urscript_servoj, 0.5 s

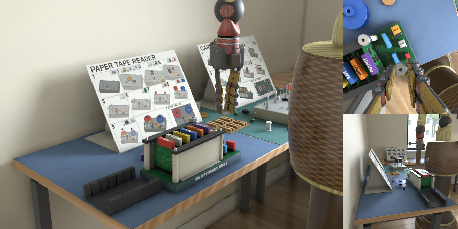R joints -18 8 51 112 -3 8 -131, 371 109 173, 1 -1 -100, -46 -89 0, 23. Torso joints 364. Base. Camera -224 1118 538, 59 -74 -32, -79 -62 -1
servoj([-0.3141, 0.1458, 0.8856, 1.9543, -0.0603, 0.1433, -2.2889])
rq_move(211)
set_torso([0.364])
set_base([0.000, 0.000, 0.0000])

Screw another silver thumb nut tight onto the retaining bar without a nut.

servoj([-0.4594, 0.1727, 0.8857, 1.9447, -0.0118, 0.1313, -2.8019])
rq_move(255)
